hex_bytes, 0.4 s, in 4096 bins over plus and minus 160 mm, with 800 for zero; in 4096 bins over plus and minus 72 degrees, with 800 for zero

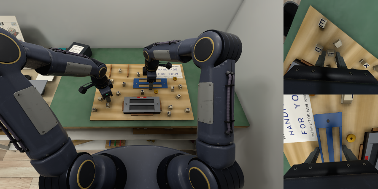R 50 653 499, 0 100 0, 1 0 -100, 73. L -186 642 389, 0 100 0, -51 0 86, 32. Base. Head 0 58. Camera 1497, 0 84 54, 100 0 0

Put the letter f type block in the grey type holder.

8078007F980080080040E8048037FC800800800FF3800800800800800
